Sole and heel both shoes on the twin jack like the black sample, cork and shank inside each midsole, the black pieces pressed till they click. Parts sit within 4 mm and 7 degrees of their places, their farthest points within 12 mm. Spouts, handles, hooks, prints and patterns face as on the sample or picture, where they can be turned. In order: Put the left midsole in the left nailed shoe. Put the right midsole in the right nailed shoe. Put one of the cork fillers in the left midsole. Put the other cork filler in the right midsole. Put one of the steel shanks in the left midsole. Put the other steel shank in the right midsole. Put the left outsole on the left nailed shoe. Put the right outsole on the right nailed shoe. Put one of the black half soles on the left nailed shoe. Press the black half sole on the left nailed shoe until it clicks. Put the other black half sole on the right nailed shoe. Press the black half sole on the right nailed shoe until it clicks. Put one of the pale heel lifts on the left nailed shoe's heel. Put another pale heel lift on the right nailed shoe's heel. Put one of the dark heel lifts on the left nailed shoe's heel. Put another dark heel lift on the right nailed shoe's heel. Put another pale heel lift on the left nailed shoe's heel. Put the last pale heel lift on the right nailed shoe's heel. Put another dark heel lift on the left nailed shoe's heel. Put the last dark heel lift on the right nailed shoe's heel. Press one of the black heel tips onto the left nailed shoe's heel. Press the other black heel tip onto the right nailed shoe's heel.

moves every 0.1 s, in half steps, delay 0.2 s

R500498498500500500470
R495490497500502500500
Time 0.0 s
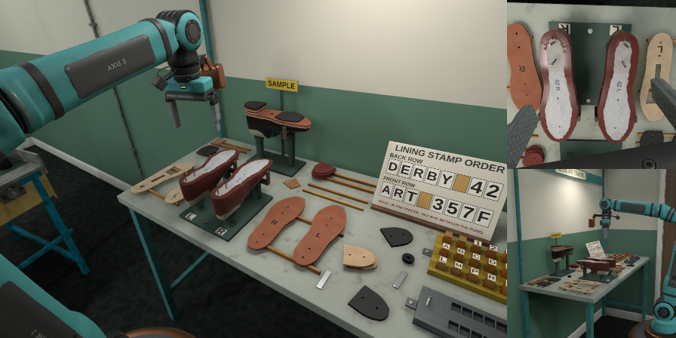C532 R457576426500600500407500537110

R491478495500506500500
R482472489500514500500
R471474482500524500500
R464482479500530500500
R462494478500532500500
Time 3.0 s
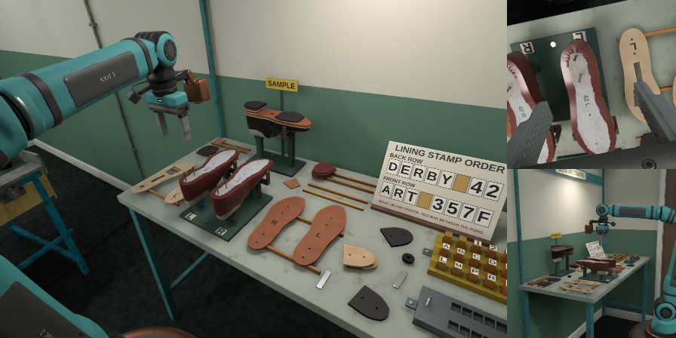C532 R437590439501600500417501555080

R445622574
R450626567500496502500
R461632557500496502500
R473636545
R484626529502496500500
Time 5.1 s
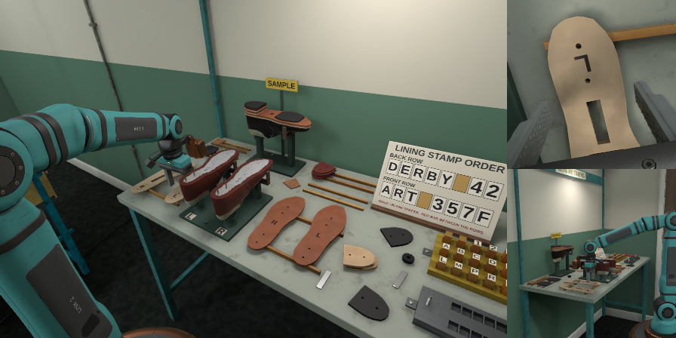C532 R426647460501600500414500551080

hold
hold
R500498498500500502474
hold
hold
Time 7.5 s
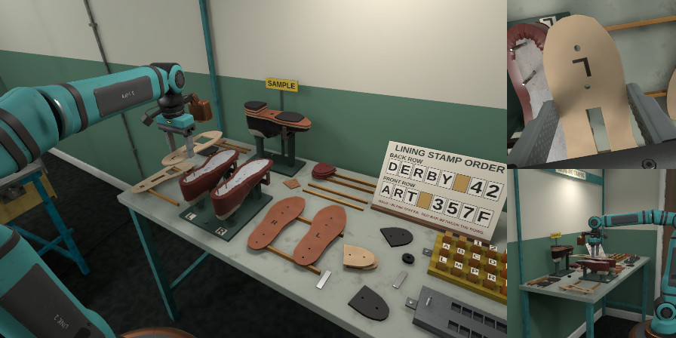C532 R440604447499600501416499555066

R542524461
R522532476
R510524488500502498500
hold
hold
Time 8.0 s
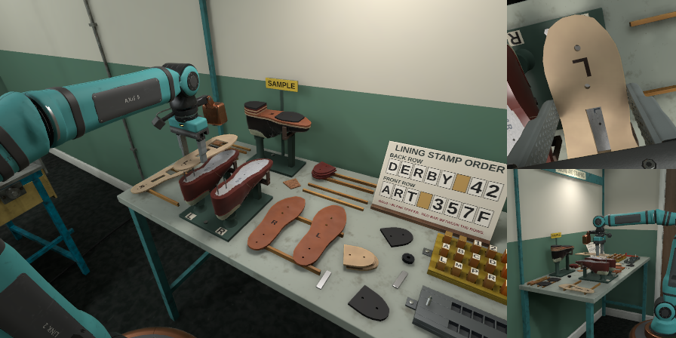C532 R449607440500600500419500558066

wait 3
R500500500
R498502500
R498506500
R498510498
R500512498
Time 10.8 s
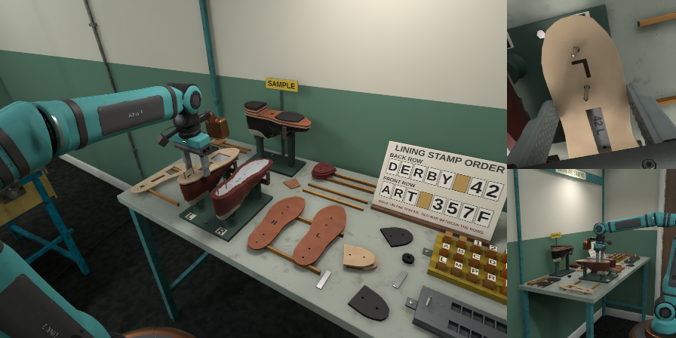C532 R449618440501600501419500559066

hold
hold
hold
R500502498498500500510
R500494498
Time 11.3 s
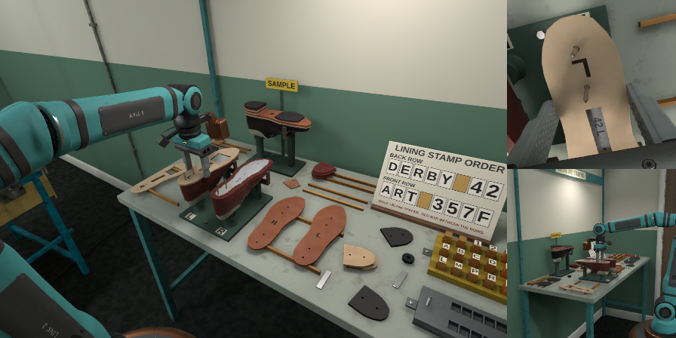C532 R449618440500600501419500559066

R500476498
R498452498
R496430499
R492418503500500500504
R478424512
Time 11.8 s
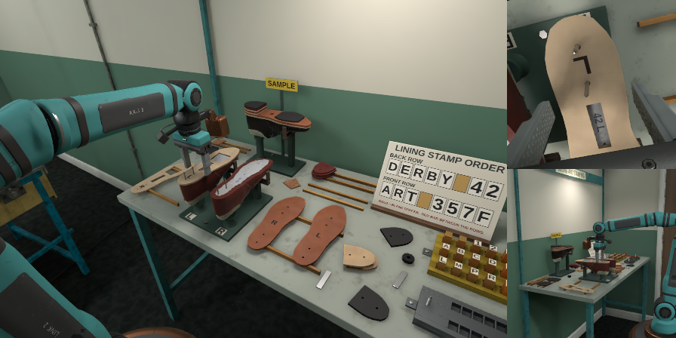C532 R449613440500600500419500559076

R456438525500502500500
R428466544500504500500
R406492558500506500500
R393516566500506500500
R387532567500508502500
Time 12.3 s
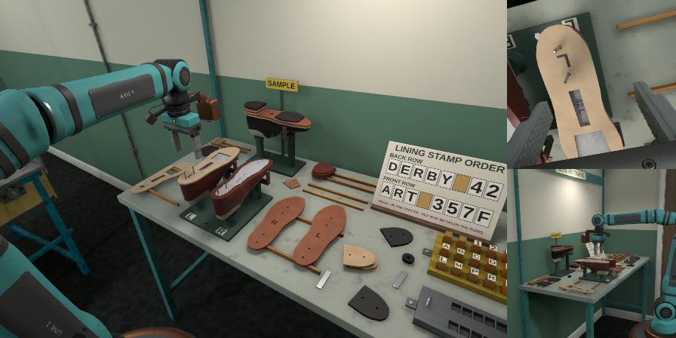C532 R439603445501600500420501560080

R385546567502508502500
R387554567502508502500
R387560567
R389562567500506500500
R391566564500506500500
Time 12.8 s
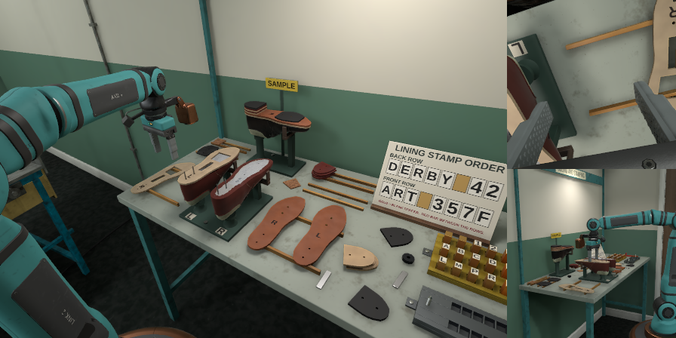C532 R417611459501600500423500564080

R393570564500508500500
R398574561
R408578556500506502500
R428580542
R448578531502504502500
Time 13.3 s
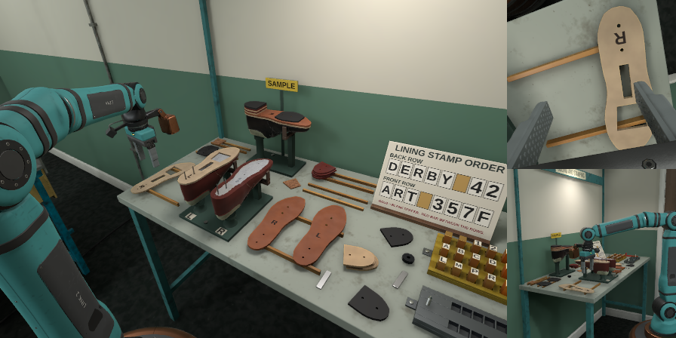C532 R397625471501600500426501567080

R470566517
R485552507
R494532501
hold
hold
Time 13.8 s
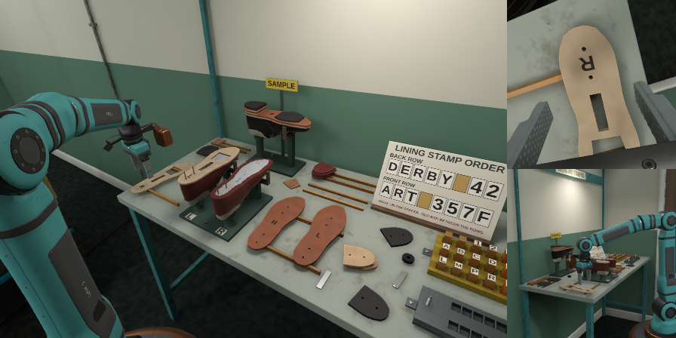C532 R390638475501600500427500568080

hold
hold
R502498498
hold
R504498497
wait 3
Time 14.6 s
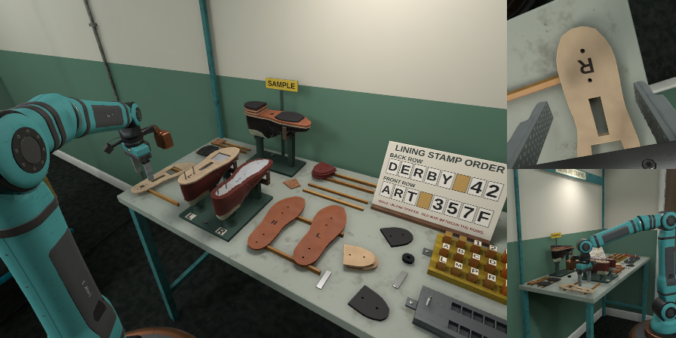C532 R390639475501600500427500568080

hold
R505512503
R509526509
R512540512
R512546510
R509542507500500500500
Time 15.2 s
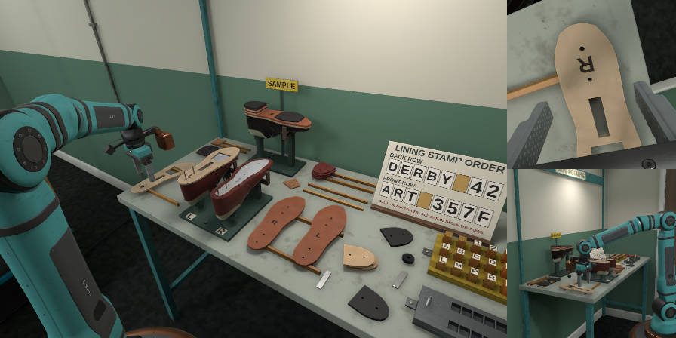C532 R391642476501600500427500568080

R504534501
R502522500
hold
hold
hold
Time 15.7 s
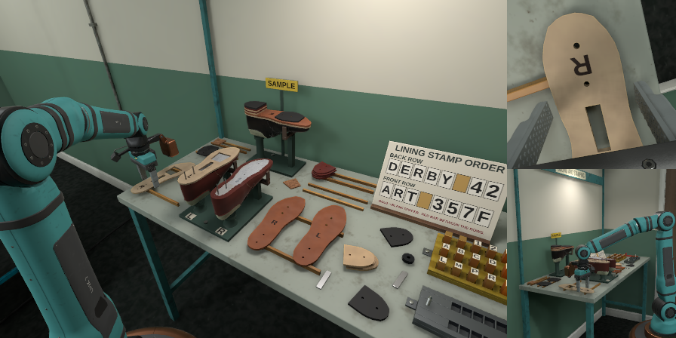C532 R392649477501600500427500568080

R502496498500500500474
hold
hold
hold
hold
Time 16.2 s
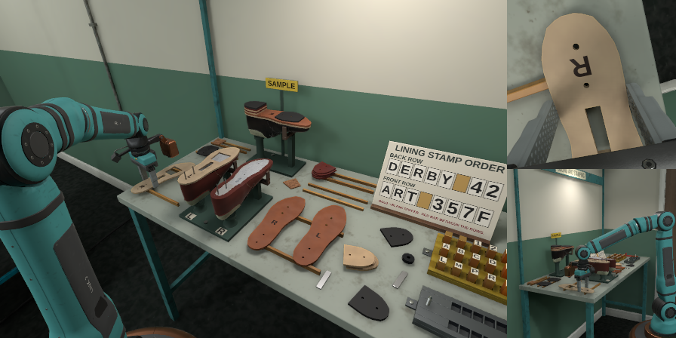C532 R392649477501600500427501568066

hold
R502476498
R507452493
R525422482
R545404466500498500500
R567394451500496500500
R583394440500494500500
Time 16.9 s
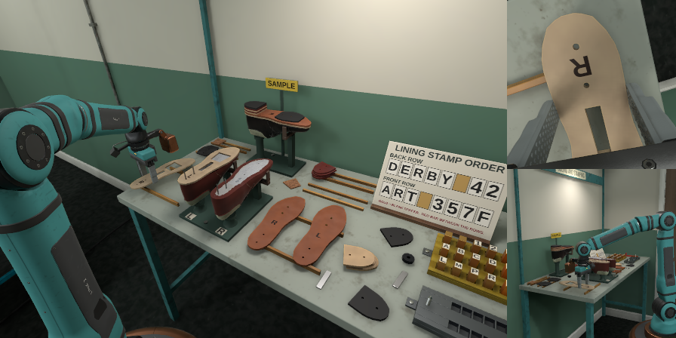C532 R395640475501600500427500568066

R592398432500494500500
R598402429500492500500
R600406429
R604410426500494498500
R605414424500494498500
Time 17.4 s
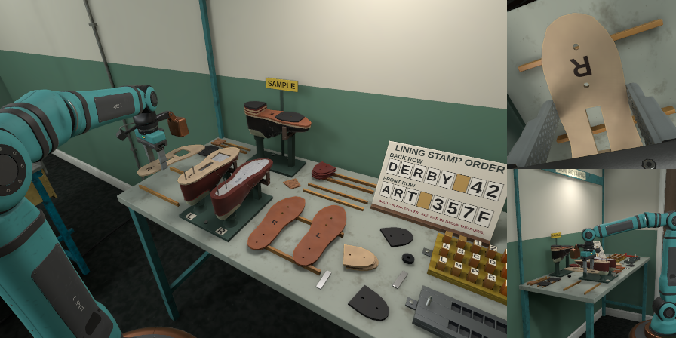C532 R413620463500600500424500565066

R609418422500494498500
R610426419
R614436419500496498500
R618448416
R620460414500496498500
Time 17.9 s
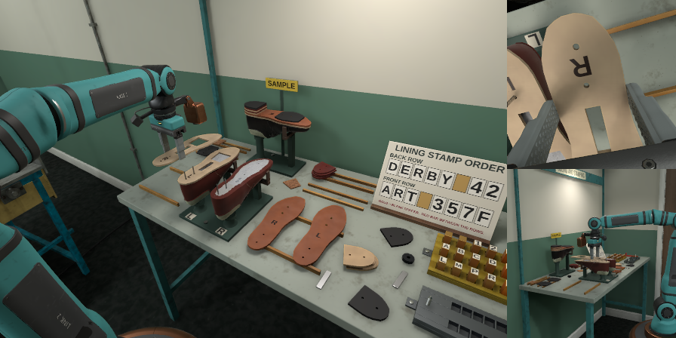C532 R434605449500600500422500563066

R623472409
R623482407500496500500
R623494409
R619504412500496498500
R605518422
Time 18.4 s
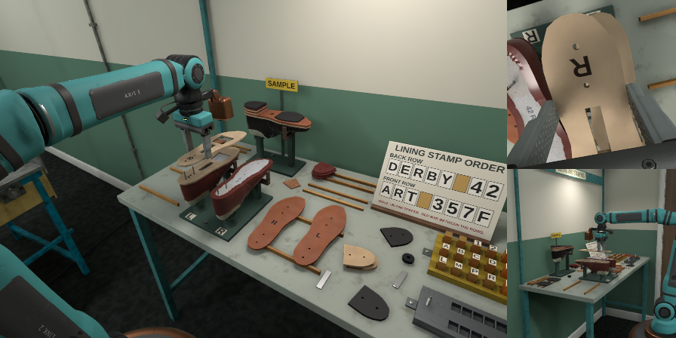C532 R458600433499600501421499561066

R587530435
R560538456500498498500
R536538474
R516528487
R505516495
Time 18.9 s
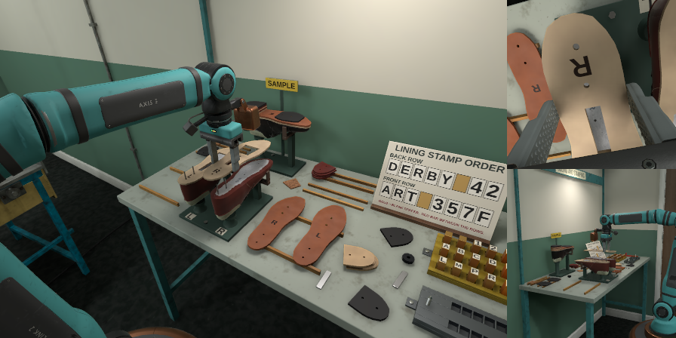C532 R474605421500600501420499560066

hold
hold
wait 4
R496498499
hold
hold
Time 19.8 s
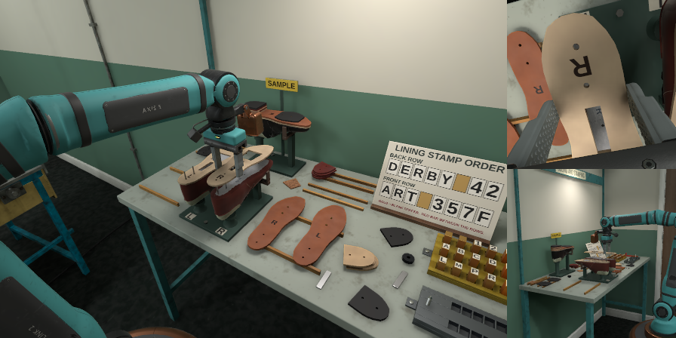C532 R475607421500600500420500559066

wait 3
R498500498
R498504498
R498508498
R500510498
R500512498
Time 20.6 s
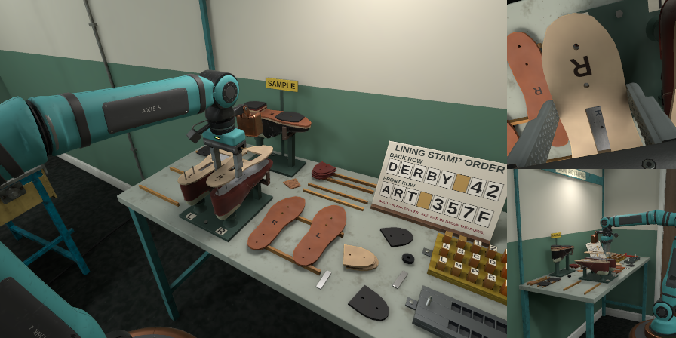C532 R475608421500600500420500559066

R500514498
R498514498
R498514498
R498514498
R498518498
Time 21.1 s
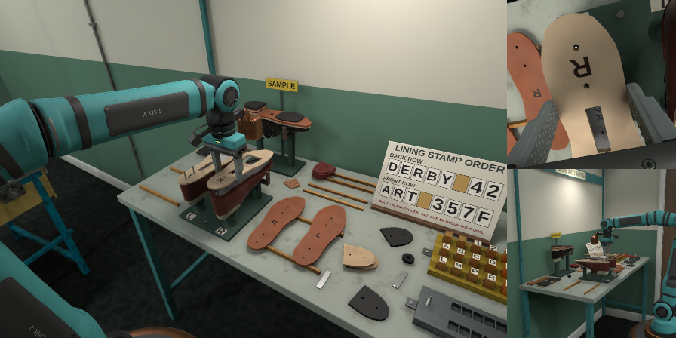C532 R475611421500600500420500559066

R498520498
R498522498
R498496498
hold
hold
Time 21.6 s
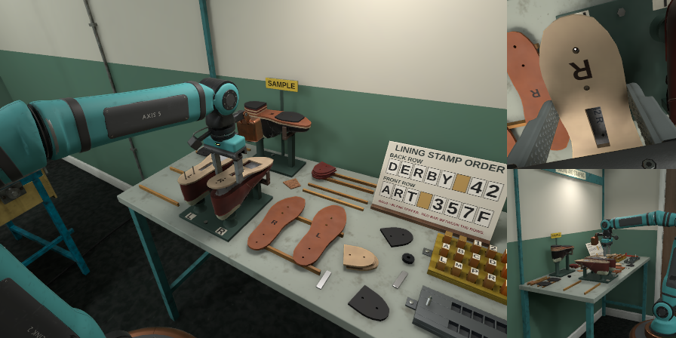C532 R475612421501600501420500559066

hold
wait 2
R498500498
R498508498
R498516498
R500522500
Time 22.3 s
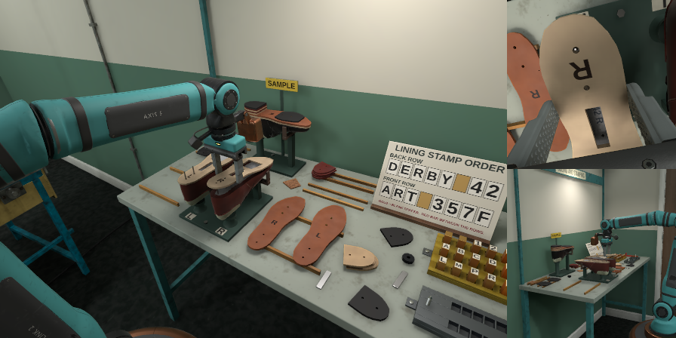C532 R475612421500600501420500559066

R498528500
R498530500
R498532498
R498532498
R498532498
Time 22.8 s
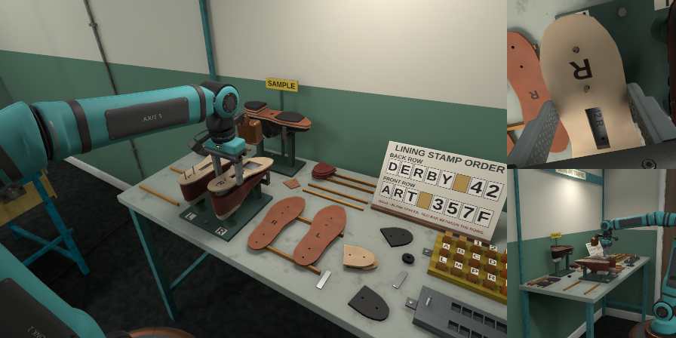C532 R475615421501600501419500559066

R498530498
R498530498
R498530498
R498532498
R498532498
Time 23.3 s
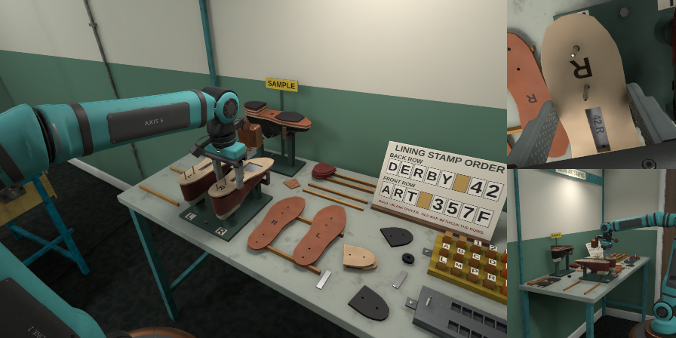C532 R475618421501600501419500559066

R498530498
R498532498
R498534498
hold
R500526500
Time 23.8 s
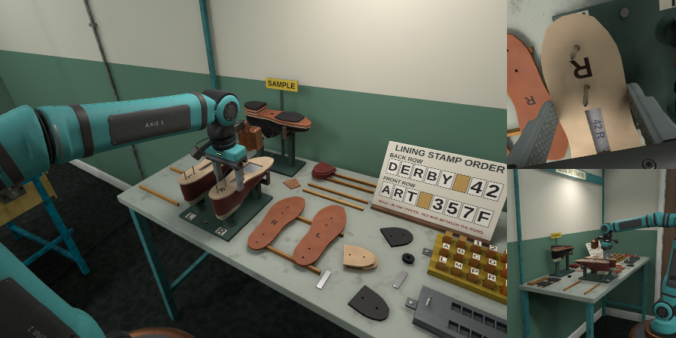C532 R475619421501600501419500559066

R500516500
R500508500
R500502500
R498500500
hold
hold
